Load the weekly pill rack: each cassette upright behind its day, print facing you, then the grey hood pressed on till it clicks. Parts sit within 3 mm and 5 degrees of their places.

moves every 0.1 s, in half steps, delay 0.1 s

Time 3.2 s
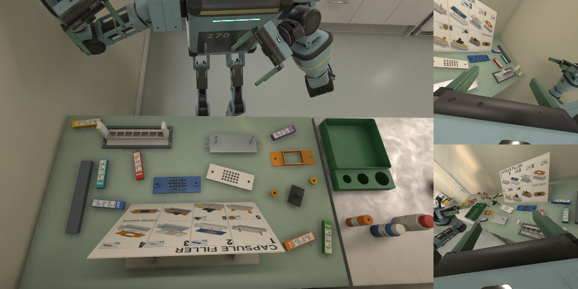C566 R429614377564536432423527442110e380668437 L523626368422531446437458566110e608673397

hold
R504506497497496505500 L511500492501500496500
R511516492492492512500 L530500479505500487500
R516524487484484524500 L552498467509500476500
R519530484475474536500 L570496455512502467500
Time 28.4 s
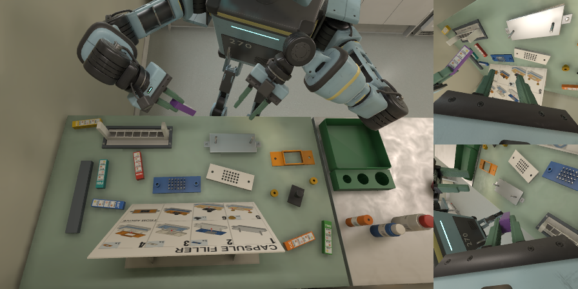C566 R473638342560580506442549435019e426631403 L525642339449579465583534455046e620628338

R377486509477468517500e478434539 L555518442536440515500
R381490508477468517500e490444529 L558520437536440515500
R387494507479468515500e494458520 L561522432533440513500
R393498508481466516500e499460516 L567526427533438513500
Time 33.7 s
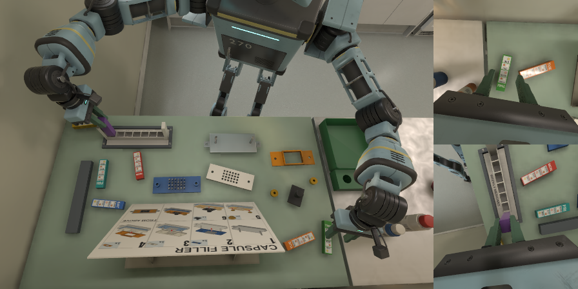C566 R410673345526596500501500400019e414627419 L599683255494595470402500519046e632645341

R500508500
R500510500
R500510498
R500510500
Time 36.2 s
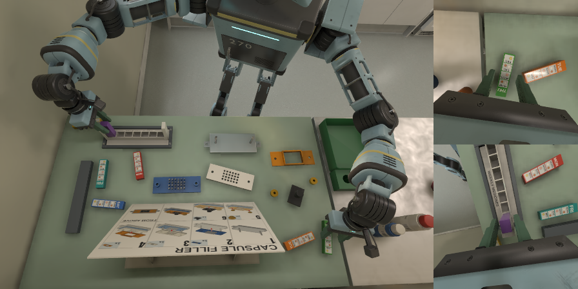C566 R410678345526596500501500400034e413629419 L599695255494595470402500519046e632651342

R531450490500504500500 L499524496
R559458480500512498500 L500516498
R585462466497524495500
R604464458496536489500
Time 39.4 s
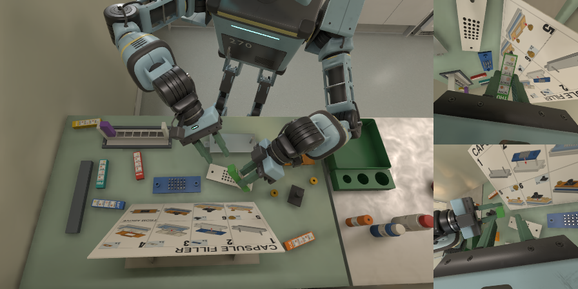C566 R505642303552567447415549478040e436618395 L518658294436571470501463407025e609661341

L485502507
hold
hold
hold
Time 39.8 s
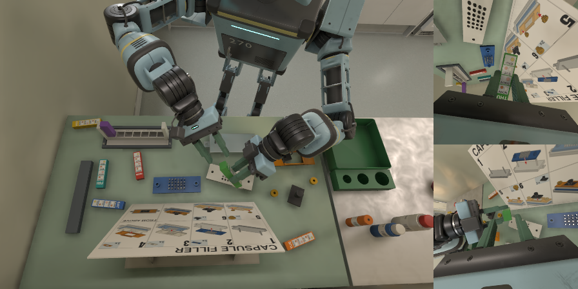C566 R505642303552567447415549478040e436618395 L515658296436571470503463407025e608661341

hold
R509518492500500498500
R517534484
R521538481500500498500 L502502500
R520528479
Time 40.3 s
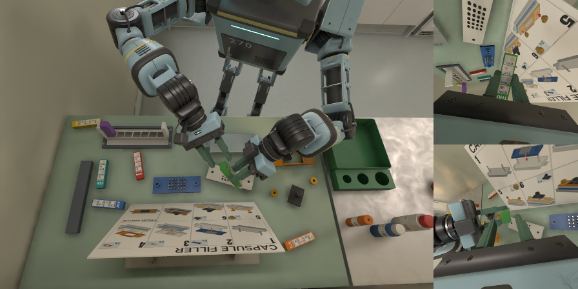C566 R507647301553567447416550478040e438620394 L515658296436571470503463407025e608661341

R517522484
R510512490
hold
R500502500
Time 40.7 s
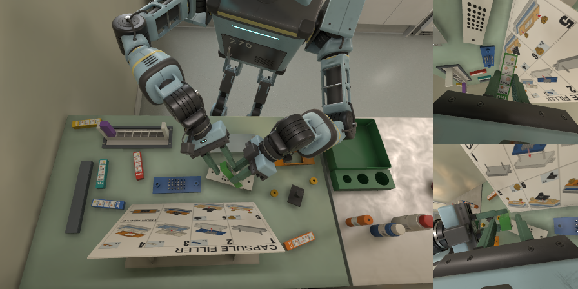C566 R510651298553566447416550478040e441623391 L516658296436571470503463407025e608661341

R500500500500500500475
hold
hold
hold
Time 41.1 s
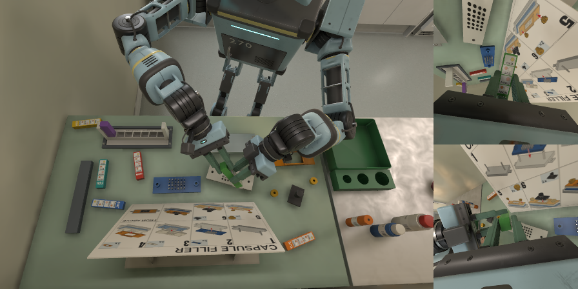C566 R510651298553566447416550478019e441623391 L516658296436571470503463407025e608661341

hold
hold
R500500500500500500495
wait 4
L500500500500500500521
hold
hold
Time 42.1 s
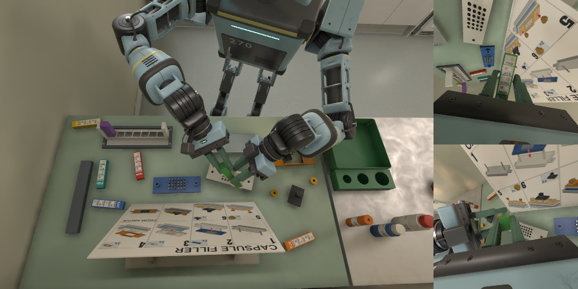C566 R510651298553566447416550478019e441623391 L516658296436571470503463407046e608661341

hold
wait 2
L507490505
L522474510
R489500508498498502500 L533466512495506497500
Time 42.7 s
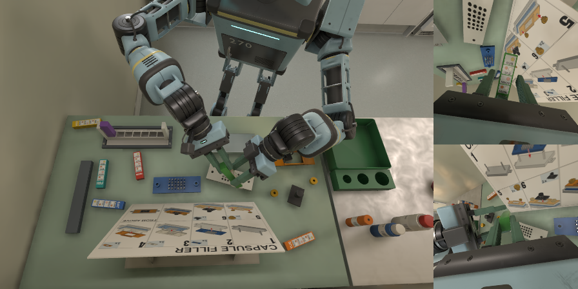C566 R510651298553566447416550478019e441623391 L517657296436571470502463407046e610661341

R473498520498492509500 L539468510488514492500
R452496534498480519500e468488525 L537476502481526488500
R434492548496466529500e463484530 L539488490470540482500
R422490557494456538500e462484534 L541502479463546477500
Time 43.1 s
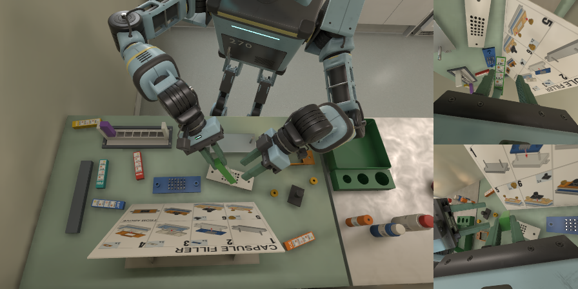C566 R505650302552569450415543471019e437622394 L524651298437572471490456411046e614658340

R417482562494450540500 L543504473463548477500
R413482565496448538500 L546510468465548479500
R409486566499446537500 L548518464467546480500
R404486567499442535500 L549518461468544482500
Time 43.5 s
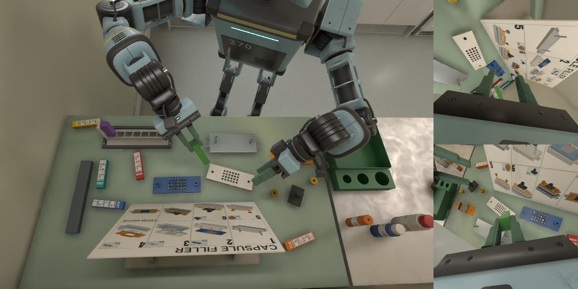C566 R486648315546581464422517440019e428619402 L534652292439575473453439436046e621655340

R400490568500442531500 L551520461468544482500
R395494567502442528500 L551522459470544482500
R391498564503442526500e476492534 L550524457470542482500
R388506560505442524500e478496533 L550526457470542484500
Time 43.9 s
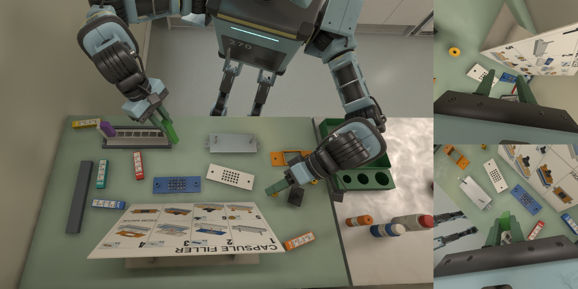C566 R462645331536592483458500409019e420617412 L546657283441577476427436476046e628653342

R387514556504444520500e479500529 L550528457472542483500
R394526551505452515500 L548530457472542483500
R402532541504466509500 L546524456470542484500
R428552527503482505500 L546532458472542483500
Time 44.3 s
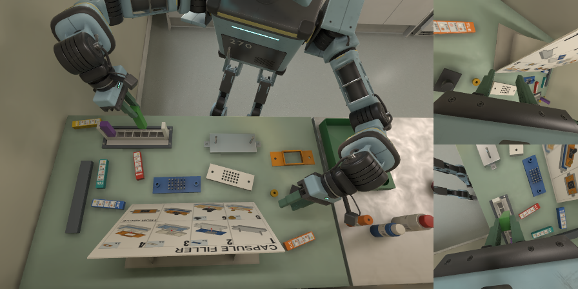C566 R441648342529596496492498400019e417617417 L556662274442578477418443510046e630652342

R468572511 L545530460472542485500
R494582501500498502500 L543530460472544485500
R500572500 L541530461472544485500
R500552500 L536530466474544485500
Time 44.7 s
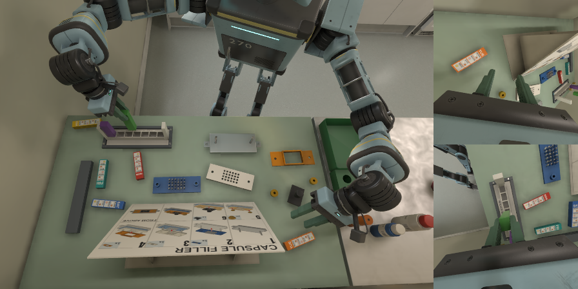C566 R431665346526597500501500400019e413626421 L567670264445580479424461551046e629650341

R500534500 L532530469474544485500
R500518500 L529530472472544485500
L528532476472546485500
L525530481475544487500
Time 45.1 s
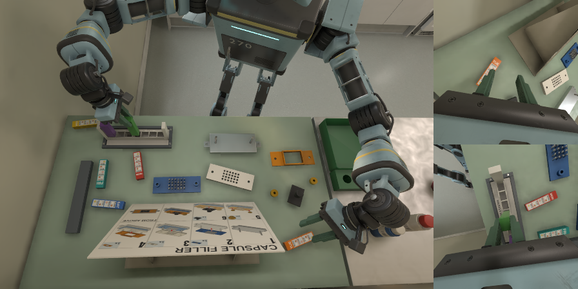C566 R431671346526597500501499400019e413628421 L573675258446582480439479577046e626648340

L515524485477540488500
L508520490482530491500
R500500500 L505518495489518494500
L504516497495508497500
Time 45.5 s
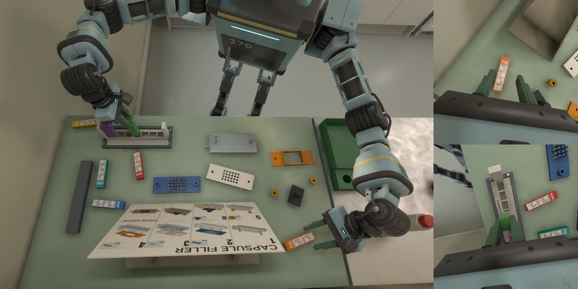C566 R431671346526597500500499400019e412628421 L577682254448583482465498594046e622647339

hold
hold
hold
hold
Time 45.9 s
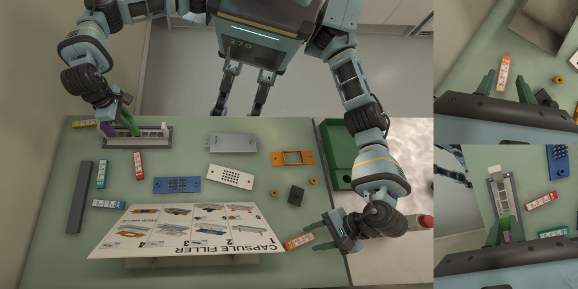C566 R431671346526597500500500400019e412628421 L578683254448584482467500594046e622647339

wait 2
R502500500
R502502500500498500500
hold
R500504500
R500508500
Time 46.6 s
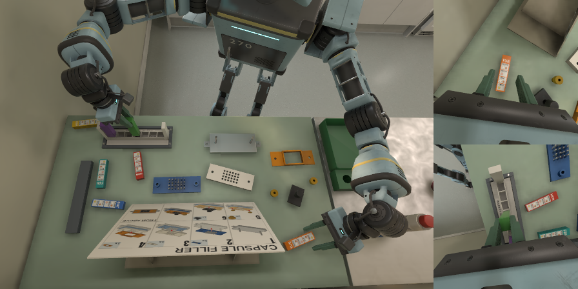C566 R432672346526597500501500400019e413628421 L578683254448584482467500594046e622647339

R500510502
R500510500
R500510500
R500510500
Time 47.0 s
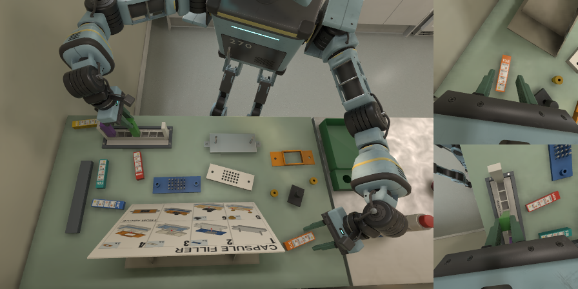C566 R432674346526597500501500400019e412629421 L578683254448584482467500594046e622647339

R500510500
R500510500
R500510500e500498498
R500510500e500498498
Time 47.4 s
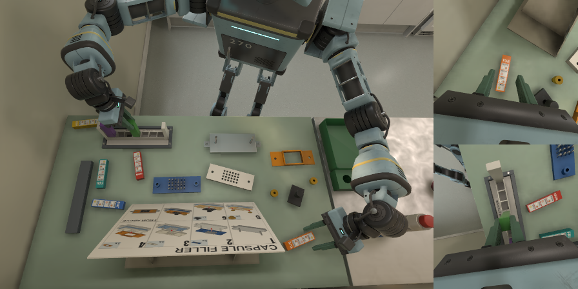C566 R432676346526597500501500400019e412630421 L578683254448584482467500594046e622647339

R500508500
R500508500
R500510500
R500512500
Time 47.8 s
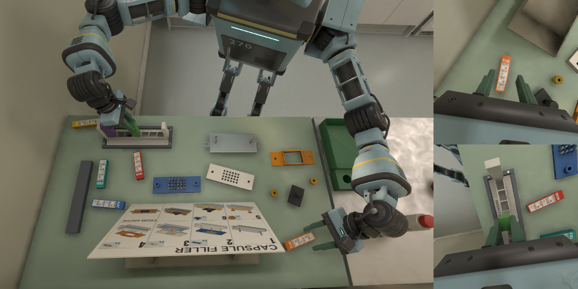C566 R432678346526597500501499400019e412630422 L578683254448584482467500594046e622647339

R500508500
R500500500 L500500500
hold
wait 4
R500500500500500500515 L500520498
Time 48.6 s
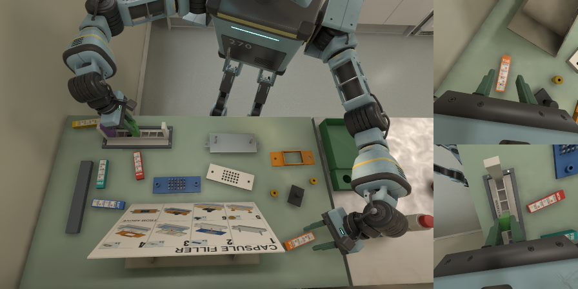C566 R432679346526597500501500400019e412631422 L578683254448584482467500594046e622647339

L497540496
L495550497
R500496500 L493548495
R500474500 L491544496
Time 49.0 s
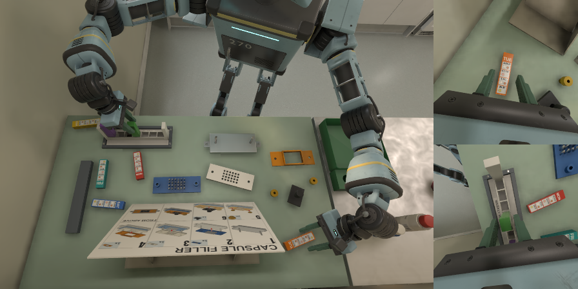C566 R432679346526597500501500400034e412630422 L577693253448584482467500594046e619650339

R502452500502502498500 L491534496500500500475
R511442496504514491500 L495522497
R526444488509530486500 L496514499
R550448475514544479500
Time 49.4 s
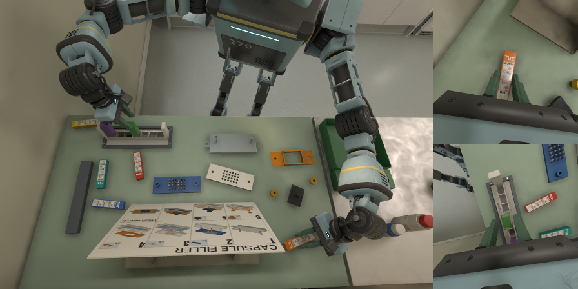C566 R433669345530595500494502400034e413628421 L575697253448584482467500594026e617651339

R572450463519554472500
R590452453523556471500 L500508500500500500495
R603450446525554470506e537482450
R613452444527550472500
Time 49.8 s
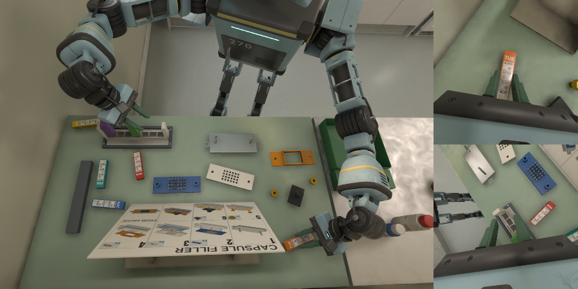C566 R453656335551586498455525415039e420624410 L575697253448584482467500594025e616652339

R613456444529546474500
R615460443529544474500
R615460442531542473500 L500504500
R615464443535542470500 L500484500
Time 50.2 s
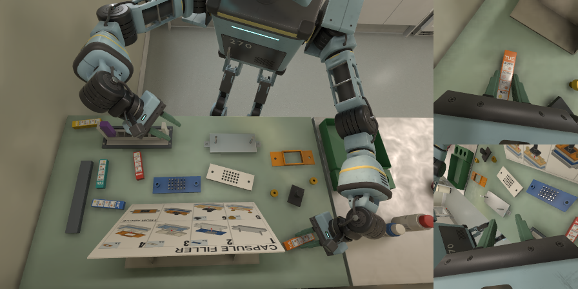C566 R476647324565576498439550438040e429622401 L575697253448583482467500594025e616651339

R615468445537542470500 L500458502
R610472451541540469500 L498430509501502506500
R602476458543538471500 L492416522501504514500
R575486468537530474500 L486416542500504520500
